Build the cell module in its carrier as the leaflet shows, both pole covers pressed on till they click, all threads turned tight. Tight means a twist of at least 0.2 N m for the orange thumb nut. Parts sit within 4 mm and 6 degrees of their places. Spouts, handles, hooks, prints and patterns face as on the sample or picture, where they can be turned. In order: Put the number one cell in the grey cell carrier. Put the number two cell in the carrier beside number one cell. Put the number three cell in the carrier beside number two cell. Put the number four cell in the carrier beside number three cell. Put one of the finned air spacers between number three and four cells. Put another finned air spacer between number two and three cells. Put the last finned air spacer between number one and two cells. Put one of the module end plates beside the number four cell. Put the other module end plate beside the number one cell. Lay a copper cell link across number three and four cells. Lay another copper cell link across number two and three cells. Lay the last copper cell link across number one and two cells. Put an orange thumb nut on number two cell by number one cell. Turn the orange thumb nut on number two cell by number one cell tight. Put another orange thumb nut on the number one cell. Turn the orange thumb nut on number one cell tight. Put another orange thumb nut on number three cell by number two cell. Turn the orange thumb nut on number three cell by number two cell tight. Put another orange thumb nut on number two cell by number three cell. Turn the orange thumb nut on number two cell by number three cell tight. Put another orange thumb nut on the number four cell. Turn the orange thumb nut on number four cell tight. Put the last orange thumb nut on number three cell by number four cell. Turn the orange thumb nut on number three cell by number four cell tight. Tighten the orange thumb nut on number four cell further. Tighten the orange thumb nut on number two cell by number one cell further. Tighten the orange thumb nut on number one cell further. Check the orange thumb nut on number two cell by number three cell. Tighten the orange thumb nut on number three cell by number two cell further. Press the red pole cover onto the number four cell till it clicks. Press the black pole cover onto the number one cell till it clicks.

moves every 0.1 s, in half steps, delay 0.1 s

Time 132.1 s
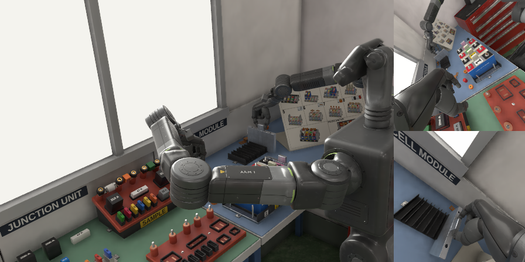C524 R557685666500600499431500572014t515526624i515568625m506544569r490540561l479539556e646619621 L485664548500600500428500431024t515481624i515426626m506457574r490460566l478461559e485626460

R501492499m500500497r500501497l500501498
R501470499
R500444497m500500497r500501498l500501498e501472493
R496414483501500501500
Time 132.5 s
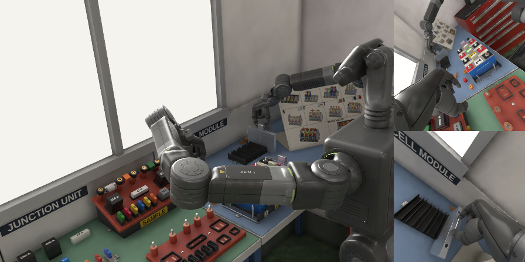C524 R557684666500600499431501572014t515527624i515568625m506544565r490541558l479540553e646619621 L485664548500600499428500431024t515481624i515426626m506457574r490460566l478461559e485626460

R491400462
R484406434i503481494m500501499r500501499l500501499
R474422412
R471442398e488456484
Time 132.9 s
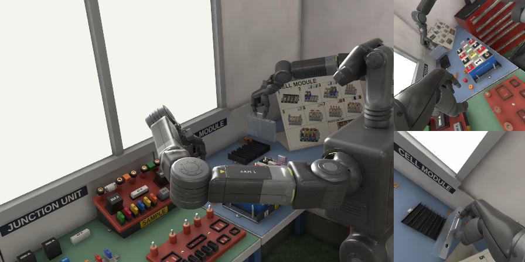C524 R555667660500600500431500572014t515527624i515568625m506544563r490542557l478541552e648610619 L485664548500600500428500431024t515481624i515426626m506457574r490460566l478461559e485626460

R468450395r499501499e482454481
R467454390e476454479
R469460388e471460479
R469464386e466462478
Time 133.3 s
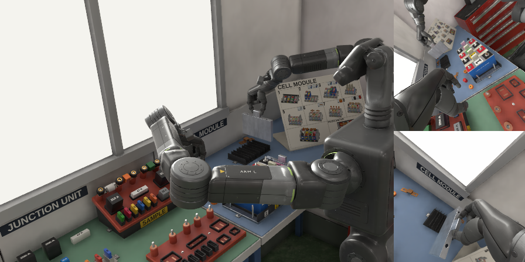C524 R549658639500600500431500572015t515527624i515568625m506545563r490543556l478542551e645602615 L485664548500600500428500431024t515481624i515426626m506457574r490460566l478461559e485626460

R467466387e460462475
R467470387e455462473
R467474387e450462469
R470478387e447464466
